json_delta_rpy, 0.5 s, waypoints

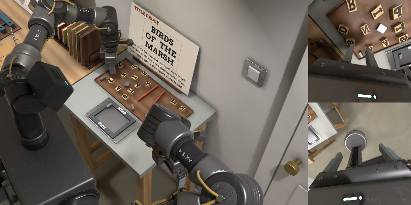R 343 -177 1259, 0 0 -100, 0 -100 0, 110. L 514 531 914, 0 -1 -100, -46 -89 1, 34. Camera -18 -676 2347, 33 52 -79, 86 -51 1

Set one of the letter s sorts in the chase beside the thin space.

{"right": {"position": {"x": 0.1, "y": -0.2, "z": -0.2}, "rotation": {"roll": 0.0, "pitch": 0.1, "yaw": -0.1}}, "left": {"position": {"x": 16.9, "y": 25.4, "z": -9.2}, "rotation": {"roll": 0.6, "pitch": 0.0, "yaw": 8.2}}}
